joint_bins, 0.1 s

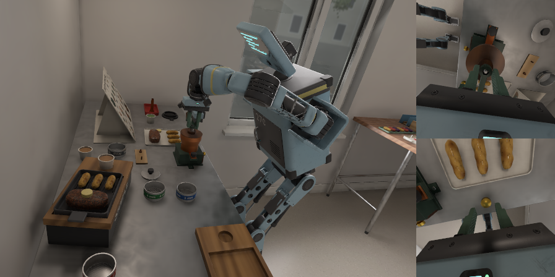R joints 108 48 -89 124 -96 89 -101, 406 -192 60, 0 0 -100, -7 -100 0, 42. L joints 139 9 -107 87 -65 79 -19, 483 -8 178, 1 0 -100, 100 -3 1, 29. Torso joints 428. Base. Camera 858 1019 637, -37 -83 -43, -93 33 16

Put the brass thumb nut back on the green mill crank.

128 128 128 128 128 128 128 97 127 128 128 128 127 127 128 0 128 128 128 128
